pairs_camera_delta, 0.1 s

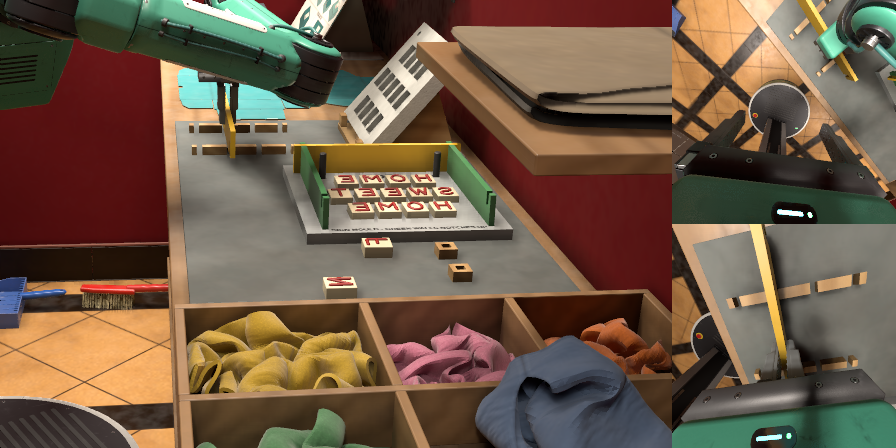R -206 -203 2073, -5 93 37, 99 -2 17, 9. L -372 -399 1939, -4 93 36, 73 27 -62, 110. Base. Camera 636, 4 -93 -37

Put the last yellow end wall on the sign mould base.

R: position x=+1 y=-30 z=-12 rotation rx=+0.0 ry=+0.0 rz=-0.2 grip=-9 | L: position x=+0 y=+0 z=+0 rotation rx=+0.1 ry=+0.0 rz=-0.1 | base forward=+0 left=+0 turn_left=+0.0
